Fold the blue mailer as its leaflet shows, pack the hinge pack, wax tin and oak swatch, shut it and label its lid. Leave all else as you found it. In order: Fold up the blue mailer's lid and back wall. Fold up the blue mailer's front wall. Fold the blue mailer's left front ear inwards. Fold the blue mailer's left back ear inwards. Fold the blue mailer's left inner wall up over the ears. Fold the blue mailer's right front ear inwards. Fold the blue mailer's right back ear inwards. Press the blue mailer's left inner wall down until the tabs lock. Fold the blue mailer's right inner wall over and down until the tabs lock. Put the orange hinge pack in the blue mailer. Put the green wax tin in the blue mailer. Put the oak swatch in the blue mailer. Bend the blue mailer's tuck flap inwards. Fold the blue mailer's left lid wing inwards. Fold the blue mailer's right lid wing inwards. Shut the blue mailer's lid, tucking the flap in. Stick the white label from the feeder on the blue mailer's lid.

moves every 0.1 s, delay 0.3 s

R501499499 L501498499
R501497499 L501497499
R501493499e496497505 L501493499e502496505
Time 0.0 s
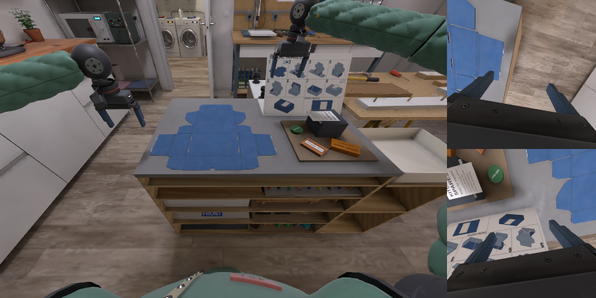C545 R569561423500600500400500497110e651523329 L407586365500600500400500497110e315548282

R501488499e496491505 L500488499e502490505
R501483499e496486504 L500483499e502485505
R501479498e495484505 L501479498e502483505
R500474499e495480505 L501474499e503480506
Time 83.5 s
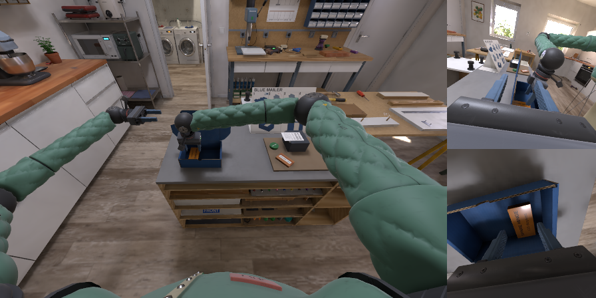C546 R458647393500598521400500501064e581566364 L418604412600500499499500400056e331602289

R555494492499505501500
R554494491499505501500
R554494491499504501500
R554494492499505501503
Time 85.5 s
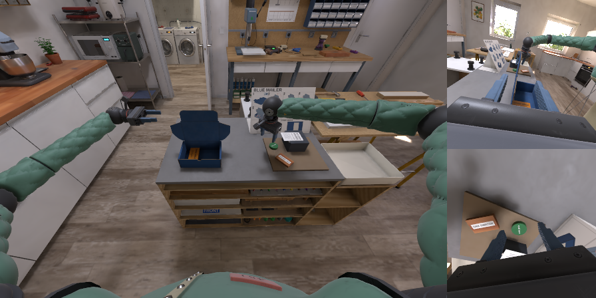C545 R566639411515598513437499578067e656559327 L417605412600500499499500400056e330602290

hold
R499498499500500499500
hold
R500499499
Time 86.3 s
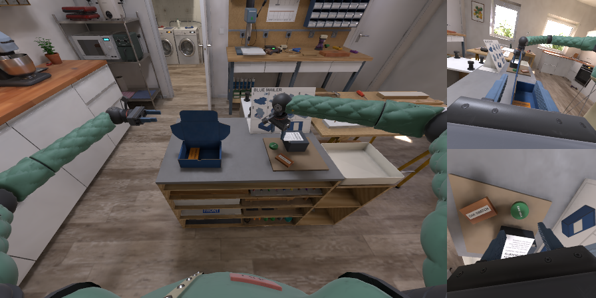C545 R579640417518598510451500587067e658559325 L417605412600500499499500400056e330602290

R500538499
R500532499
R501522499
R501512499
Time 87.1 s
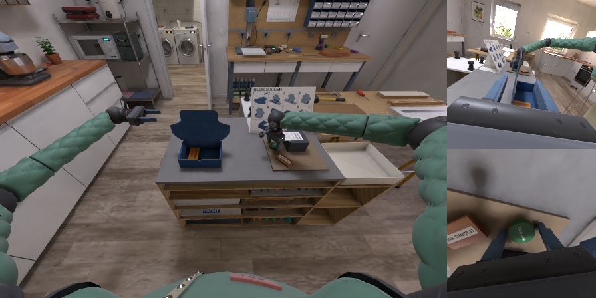C545 R578662416518598510451501587067e655568327 L417604412600500499499500400056e330602290

hold
R500498499500500500492
hold
R501499499501500501492
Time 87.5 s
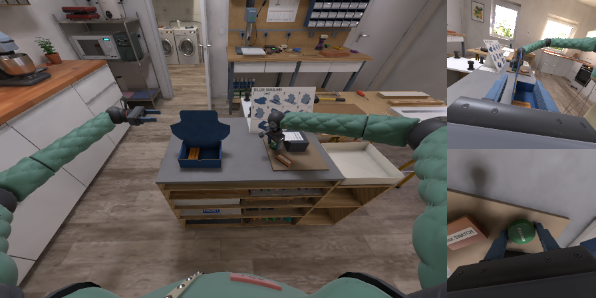C545 R578663416518598510451501587059e655568327 L417604412600500499499500400056e330602290

hold
R501499499500500500500
R500496499
R500485499
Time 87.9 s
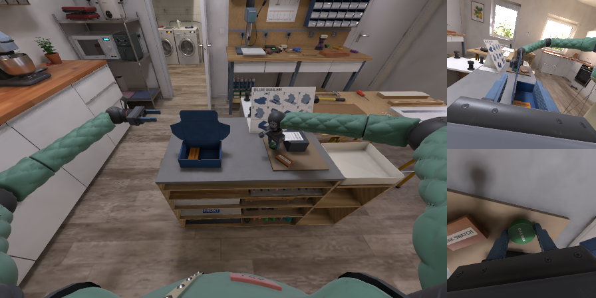C545 R578663416518598510451500587053e655568327 L417604412600500499499500400056e330602290

R501473499
R501467499
R501469499
R500481499
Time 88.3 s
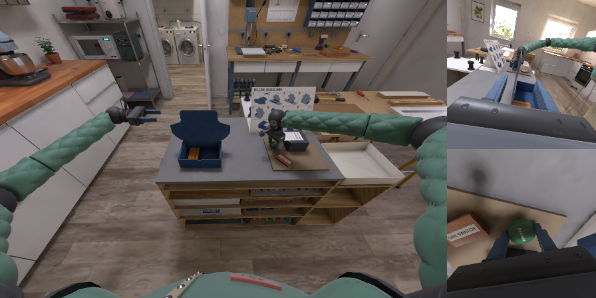C546 R578659416518598510451500587053e656567326 L417604412600500499499500400056e330602290

R500493499
hold
hold
hold
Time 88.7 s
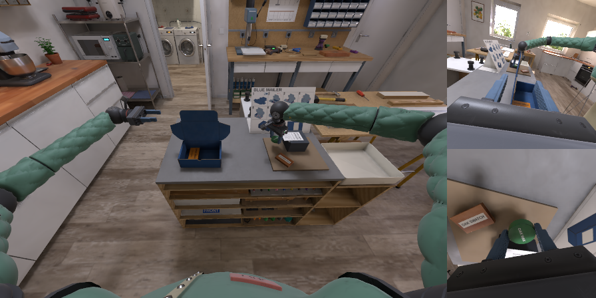C545 R578649416518598510451500587053e657563326 L417604413600500499499500400056e330602290

R501498499
R502497499
hold
hold
hold
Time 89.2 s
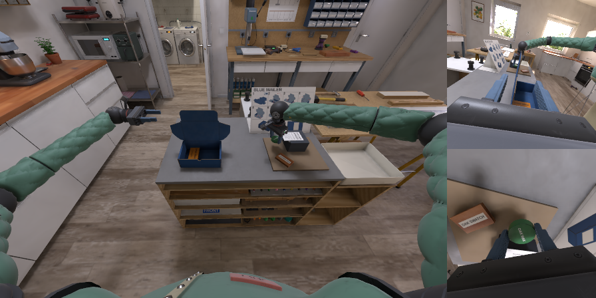C545 R578649416518598510451500587053e657563325 L417604412600500499499500400056e330602290

R497480497500498500500e496491505
R490463494500496500500
R476467486500490500500
R462485478500485501500
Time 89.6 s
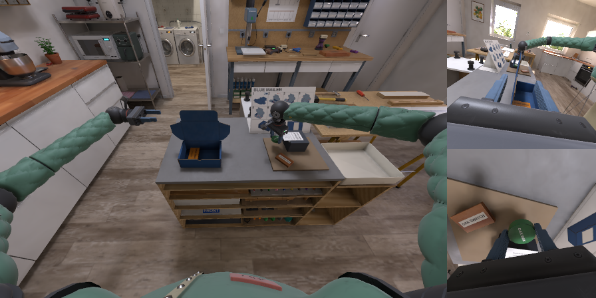C545 R578648416518598510451500587053e657563325 L417604412600500499499500400056e330602290

R454494475500482501500
R450497474500480501500
R450499473501480501500e482502517
R451499472501480501500e480502518
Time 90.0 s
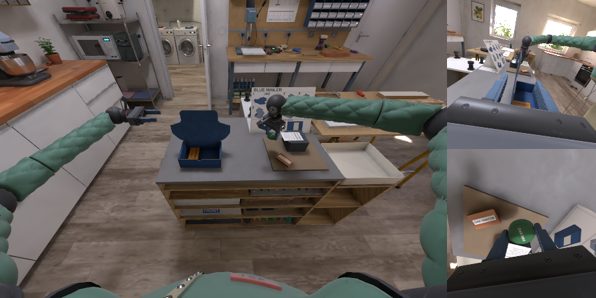C545 R566637410515598513436499577053e657558326 L417604413600500499499500400056e330602290

R450498472500480501500e479502519
R451498473500480501500e476504520
R450498473500480501500e474504521
R451499474500481501500e473504521
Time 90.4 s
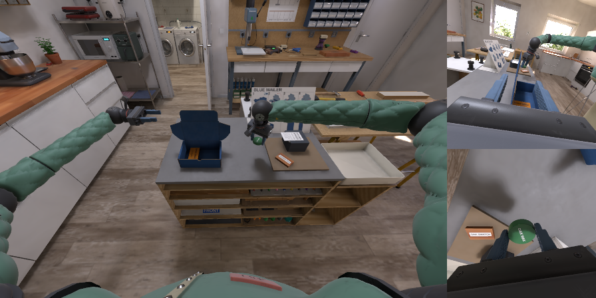C545 R544637398510598518416498554053e651558332 L417604412600500499499500400056e330602290

R450499480500482501500e468506523
R450500489500484501500e463504525 L501498499
R451503502500488500500
R451504513500491499500
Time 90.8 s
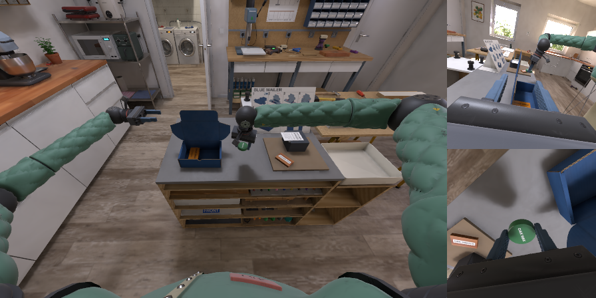C545 R522637387503598520404497528053e641558340 L417605413600500499499500400056e330603290

R450505519500493499500
R450505521501493499500
R450505522501493499500
R454504520501494499500
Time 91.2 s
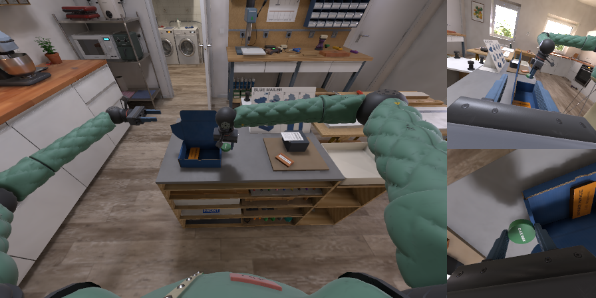C545 R500639390501598520401499511053e624559351 L417604413600500499499500400056e330602290

R473502511
R491499503
R502498500500499501500
hold
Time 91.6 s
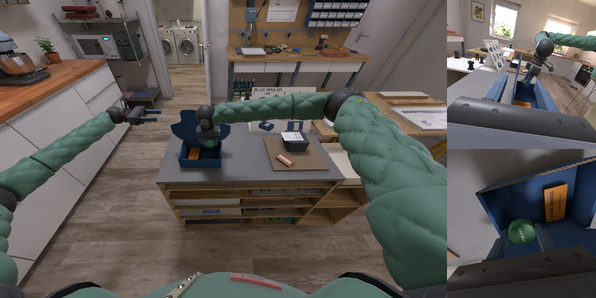C546 R480641398501598521400501501053e603562360 L417604412600500499499500400056e331602289

hold
hold
hold
hold
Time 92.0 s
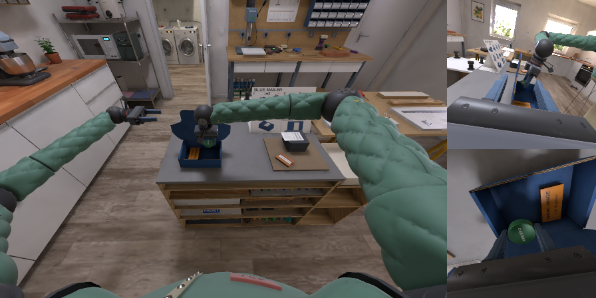C545 R479641399500598521400500500053e600562360 L417604412600500499499500400056e330602290

R501498499
hold
hold
hold
R496513505
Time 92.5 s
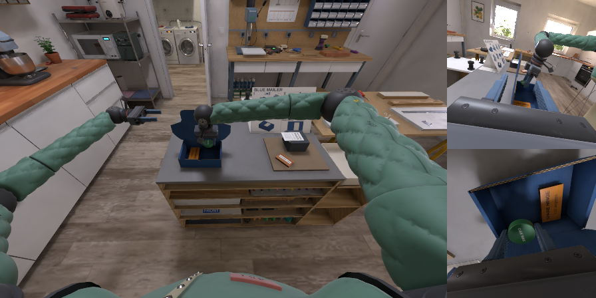C545 R479641399500598521400500500053e600562360 L417604412600500499499500400056e331602290

R492527510
R493532509
R497531506
R500529504
R501527502
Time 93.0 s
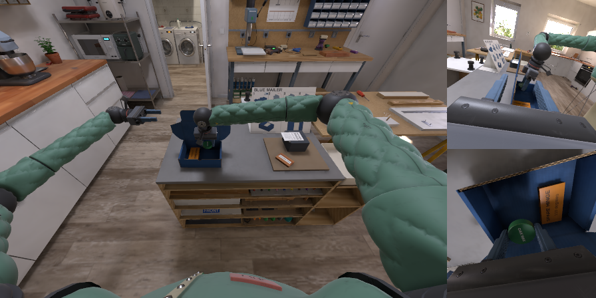C545 R477647402500598520400500500053e597565361 L417604412600500499499500400056e331602290

R501520501
R501511501501500500510
R501504500
hold
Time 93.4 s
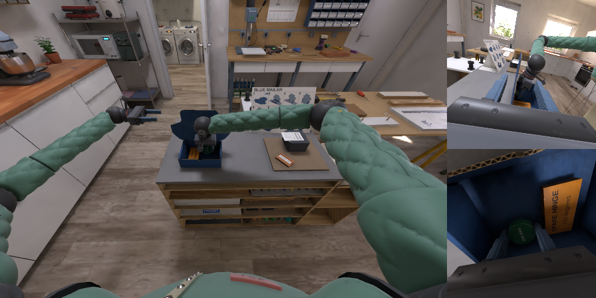C546 R476661404500598520400500500053e594573361 L417604412600500499499500400056e331602289

hold
R501496498
R501481494
R501464488
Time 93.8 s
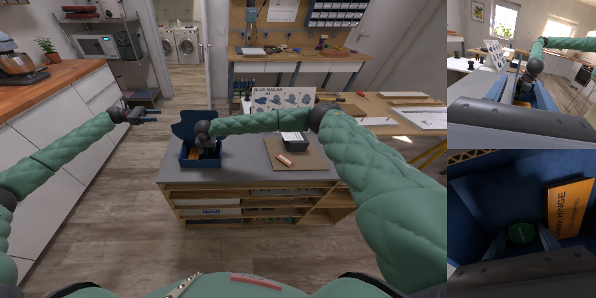C546 R476665404500598521400500500063e594575361 L417604412600500499499500400056e331602290

R501456479501500500500
R502458473502500500500
R511464473502501500500
R523472477501502501500
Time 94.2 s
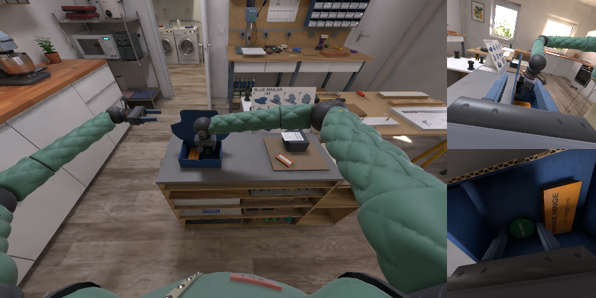C546 R476657402500598521400500500063e595571361 L417604412600500499499500400056e331602289

R537482482499504501500e533489490
R547489487498506501500e539493486
R551492489498506501500
R553493489499506501539
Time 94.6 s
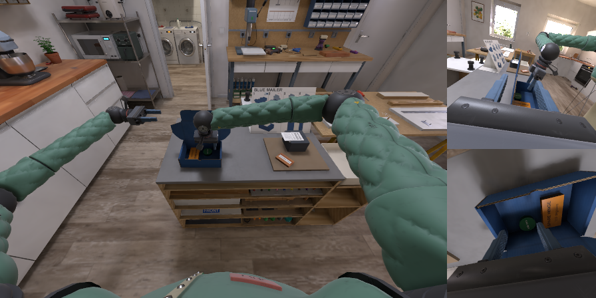C545 R481642391500597524400499502063e604563359 L418604412600500499499500400056e331602290

R553493490498508501500
R553495492497510502500
R552498495497512502500
R553499497496513501500
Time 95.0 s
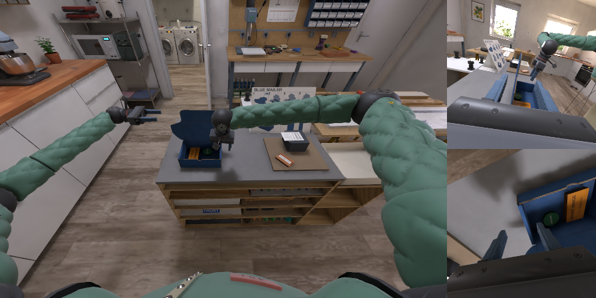C545 R501638386500598522401498510063e623559351 L417604412600500499499500400056e330602290

R554500499496515501500e534499474
R553501499496515501500
R554501499496516501500
R554501499496516502500
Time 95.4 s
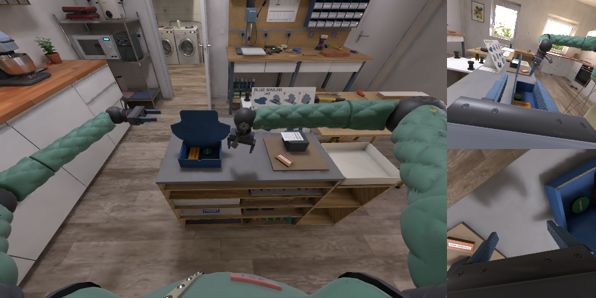C545 R524637384501598517404496528102e643560339 L417604413600500499499500400056e330602290

R553501499495516502500
R554502499495516501500e525500472
R553502500496516501500e524497472
R553501500496516502500
